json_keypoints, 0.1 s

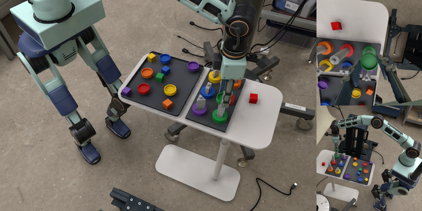R 664 190 840, 0 0 -100, 64 -76 0, 45. Base. Camera 933 -329 1519, -46 40 -79, 71 70 -6
{"arm": {"points": [664.4, 189.9, 960.0, 643.1, 214.9, 840.0, 685.4, 164.8, 840.0]}, "base": [0.0, 0.0, 0.000]}

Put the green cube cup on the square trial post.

{"arm": {"points": [664.4, 189.8, 959.9, 639.2, 219.6, 839.9, 689.4, 160.0, 839.9]}, "base": [-0.1, -0.1, 0.000]}
